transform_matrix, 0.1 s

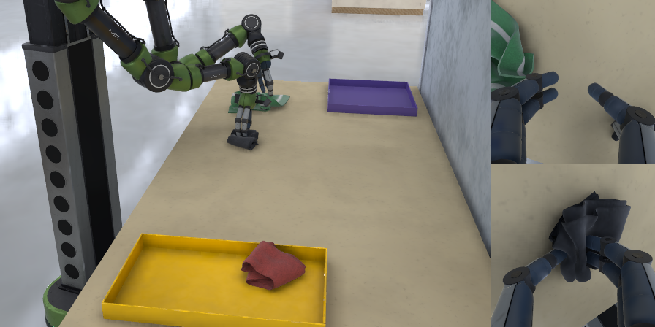R 394 248 823, 4 -41 -91, 9 -91 41, 20, tips 0 -15 146, 12 22 146, -12 21 146. L 401 462 917, 18 9 -98, 60 -80 4, 37, tips 0 27 146, 12 -26 146, -12 -27 146. Base. Camera 1097 -1425 1571, -35 83 -43, 92 38 0
right matrix: 0.995 0.093 0.045 0.394 0.104 -0.908 -0.407 0.248 0.002 0.409 -0.912 0.823; gripper: 0.020; thumb: 0.000 -0.015 0.146; index: 0.012 0.022 0.146; middle: -0.012 0.021 0.146
left matrix: 0.776 0.604 0.182 0.401 0.599 -0.796 0.088 0.462 0.197 0.041 -0.979 0.917; gripper: 0.037; thumb: 0.000 0.027 0.146; index: 0.012 -0.026 0.146; middle: -0.012 -0.027 0.146
base: 0.000 0.000 0.000

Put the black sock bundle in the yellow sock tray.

right matrix: 0.995 0.094 0.044 0.394 0.103 -0.902 -0.420 0.244 0.000 0.422 -0.906 0.820; gripper: 0.002; thumb: 0.000 -0.009 0.145; index: 0.012 0.018 0.146; middle: -0.012 0.017 0.146
left matrix: 0.776 0.604 0.181 0.402 0.599 -0.796 0.088 0.461 0.197 0.040 -0.980 0.917; thumb: 0.000 0.028 0.146; middle: -0.012 -0.026 0.147
